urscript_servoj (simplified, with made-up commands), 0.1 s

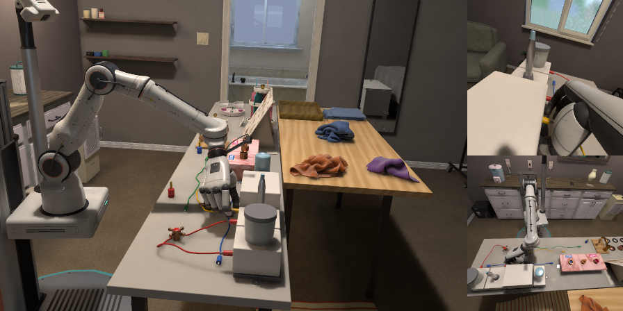R joints 6 24 96 -68 70 115, 678 -220 43, 34 -11 -93, -31 -95 0, 11, tips 24 43 154, 25 90 156, 9 62 104, -14 57 92, -30 55 83. Torso joints 350. Base. Camera 547 -1403 672, 9 94 -34, 100 -8 4
servoj([0.1078, 0.4137, 1.6743, -1.1830, 1.2214, 2.0123])
rq_move(234)
set_thumb([0.024, 0.043, 0.154])
set_index([0.025, 0.090, 0.156])
set_middle([0.009, 0.062, 0.104])
set_ring([-0.014, 0.057, 0.092])
set_little([-0.030, 0.055, 0.083])
set_torso([0.350])
set_base([0.000, 0.000, 0.0000])

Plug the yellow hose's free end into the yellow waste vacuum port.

rq_move(235)
set_thumb([0.025, 0.044, 0.155])
set_middle([0.009, 0.061, 0.105])
set_ring([-0.014, 0.057, 0.094])
set_little([-0.030, 0.055, 0.084])
